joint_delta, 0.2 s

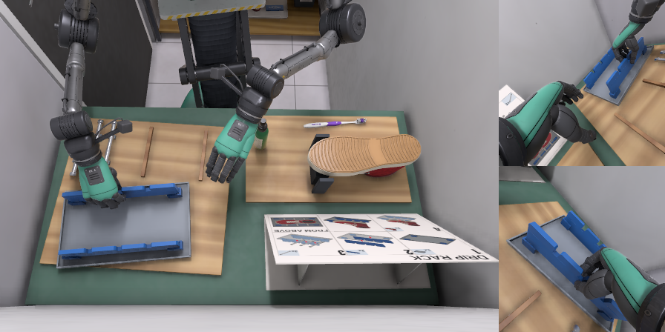R joints 5 28 3 106 31 -72 -1, 480 -317 67, -3 2 -100, 99 11 -2, 5, tips 14 35 124, 20 57 125, 4 54 125, -12 51 121, -27 53 110. L joints 33 24 -49 109 29 -59 21, 469 -49 145, 12 -23 -97, -77 59 -24, 75, tips 15 -2 125, 21 -92 126, 4 -92 126, -12 -92 122, -27 -90 109. Torso joints 327. Base. Camera 782 -60 911, -35 9 -93, 19 98 3

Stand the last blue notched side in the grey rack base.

R498500495502489502502495t502528488i499483493m500494497r500498499l499501500 L501500500499500500500501t500500500i500500500r500500500l499497499 B500500500
